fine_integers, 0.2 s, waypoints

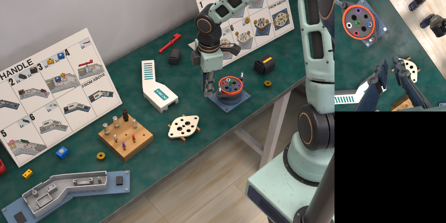R 460 -29 140, 0 0 -100, -92 40 0, 16. Base. Camera -213 609 1116, 53 -37 -76, -62 -79 -4
45961,-2909,14026,17177,-26294,71,1569,0,0,0

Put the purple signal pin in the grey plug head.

46596,2352,13926,17182,-26312,59,1552,-17,3,1
